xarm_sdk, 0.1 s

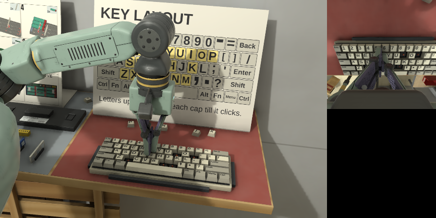R 494 -331 43, 0 0 -100, -21 -98 0, 0. Camera -89 -306 474, 86 -7 -50, -6 -100 4
arm.set_servo_cartesian([494.5, -330.8, 43.2, -180.0, -0.3, -12.4])
arm.set_gripper_position(0)

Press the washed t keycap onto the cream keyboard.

arm.set_servo_cartesian([495.2, -331.5, 50.7, -180.0, -0.3, -12.1])
arm.set_gripper_position(127)
